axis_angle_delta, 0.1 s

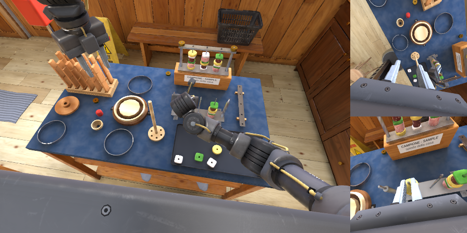R 617 18 130, 72 -2 -70, -3 -100 -1, 13. L 465 280 421, 0 0 -100, 78 -62 0, 44. Base. Head 7 58. Camera 116 8 756, 53 6 -85, 12 -99 0

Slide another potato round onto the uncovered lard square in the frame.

right position: -0.1 -0.2 -1.5; rotation: -0.33 0.94 -0.07 0.9
left position: 0.2 0.0 -0.1; rotation: -0.03 1.00 0.04 0.1
base: 0.0 0.0 0.0
head: -0.1 0.0
